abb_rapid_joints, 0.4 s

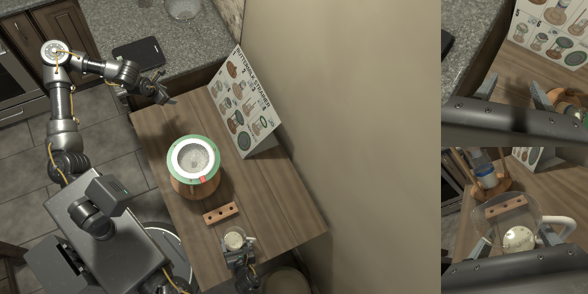R joints 55 71 -112 126 7 -5 -133, 374 -224 74, 40 75 -53, 88 -48 0, 84. L joints 117 62 -123 122 -55 -20 -40, 543 383 236, 53 -5 -85, -9 -100 0, 68. Torso joints 758. Base. Camera 147 -336 1592, 27 27 -92, 75 -66 3
T_ROB_R: MoveAbsJ [55.1,70.9,-112.0,125.6,7.5,-5.3,-132.8], vmax, fine, tool0;
T_ROB_R: g_MoveTo 83.5;
T_ROB_L: MoveAbsJ [116.7,61.6,-123.0,121.8,-55.5,-19.7,-40.3], vmax, fine, tool0;
T_ROB_L: g_MoveTo 68.0;
Set_torso [757.5];
Set_base [0.0,0.0,0.0];

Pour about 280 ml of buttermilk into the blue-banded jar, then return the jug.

T_ROB_R: MoveAbsJ [55.1,70.9,-112.0,125.5,7.5,-5.2,-132.7], vmax, fine, tool0;
T_ROB_R: g_MoveTo 73.7;
Set_base [-0.2,0.0,0.0];
